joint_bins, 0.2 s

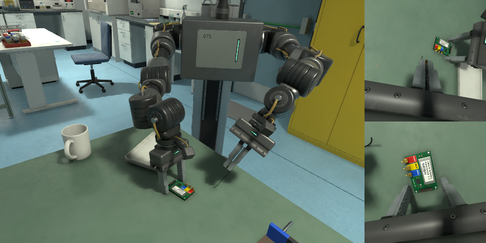R joints 72 -3 7 24 -56 -92 3, 733 -158 15, 8 11 -99, 79 -61 0, 59. L joints 86 6 -75 46 -63 4 -80, 732 -7 88, 28 -56 -78, -51 -77 37, 3. Torso joints 620. Camera 1261 -120 496, -88 -3 -47, -5 100 3

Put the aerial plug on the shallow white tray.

131 127 133 128 122 122 133 137 128 130 130 142 127 119 135 0 128
